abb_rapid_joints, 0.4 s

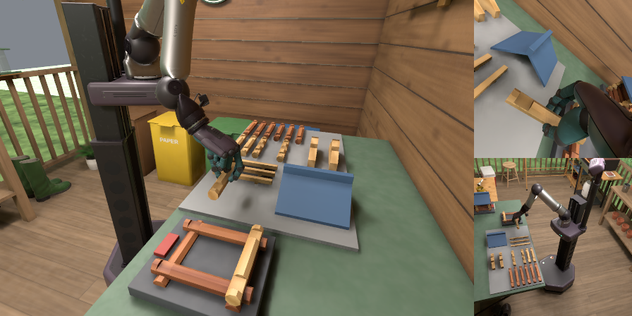R joints 48 51 -26 106 -75 -43 49, 329 -419 114, 4 -2 -100, 92 -39 4, 21, tips 15 29 124, 24 64 126, 6 65 125, -10 42 56, -22 41 51. Torso joints 821. Base. Camera 305 -966 438, 9 89 -45, 100 -9 2
MoveAbsJ [48.0,51.3,-25.5,106.3,-74.8,-42.8,48.7], vmax, fine, tool0;
g_MoveTo 20.6;
Set_thumb [15.0,28.6,124.0];
Set_index [24.2,63.8,125.5];
Set_middle [6.1,64.5,124.9];
Set_ring [-9.8,42.3,56.3];
Set_little [-21.8,41.0,50.8];
Set_torso [821.0];
Set_base [0.0,0.0,0.0];

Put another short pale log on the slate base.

MoveAbsJ [59.1,59.9,-29.2,88.9,-86.5,-51.1,58.1], vmax, fine, tool0;
g_MoveTo 5.6;
Set_thumb [16.9,49.3,117.4];
Set_index [22.3,51.9,121.5];
Set_middle [5.6,54.7,121.1];
Set_ring [-9.9,42.4,56.2];
Set_little [-21.3,40.6,51.0];
Set_base [0.0,0.2,0.0];
